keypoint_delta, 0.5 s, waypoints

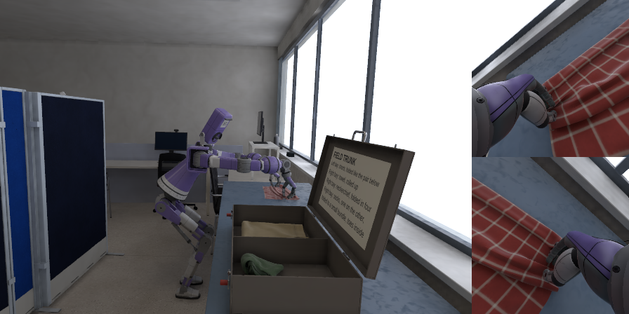R 359 522 2100, -36 93 -3, 93 37 7, 18, tips 16 34 122, 21 65 124, 4 68 124, -12 66 121. L 319 529 2434, -6 100 0, -100 -6 -7, 10, tips 16 -38 121, 21 -62 124, 4 -65 124, -12 -64 121. Base. Camera 543, 0 12 99, 100 -3 0

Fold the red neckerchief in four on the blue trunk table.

R492497499519511502530506503t499499501i500500501m500498500r500496500 L498503500488499499507501500t498509503i500497502m500500501r500500500 B500500500
